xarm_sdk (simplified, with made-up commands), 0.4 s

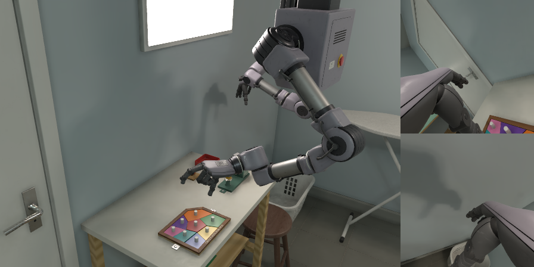R 480 -387 1079, 6 1 -100, 78 -62 4, 96, tips 15 -12 123, 26 105 124, 5 106 125, -16 106 122, -40 102 103. L 184 400 1026, 37 45 -82, -51 -64 -58, 96, tips 15 12 123, 26 -106 124, 5 -106 125, -11 -40 66, -27 -38 59. Base. Camera -421 1202 1671, 55 -73 -41, -80 -61 2
right.set_servo_cartesian([479.5, -387.1, 1078.8, 177.6, -2.5, 51.4])
right.set_gripper_position(850)
right.move_thumb(15.0, -12.0, 123.1)
right.move_index(25.9, 105.4, 124.4)
right.move_middle(5.0, 106.3, 125.3)
right.move_ring(-16.1, 106.2, 121.7)
right.move_little(-39.7, 102.0, 103.2)
left.set_servo_cartesian([183.6, 400.1, 1026.1, -144.8, -0.2, -39.1])
left.set_gripper_position(850)
left.move_thumb(14.8, 12.3, 122.8)
left.move_index(25.9, -105.7, 124.3)
left.move_middle(5.0, -105.9, 125.5)
left.move_ring(-11.3, -40.3, 66.2)
left.move_little(-27.0, -37.6, 59.4)
base.move(0.0, 0.0, 0.0)

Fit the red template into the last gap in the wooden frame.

finish()
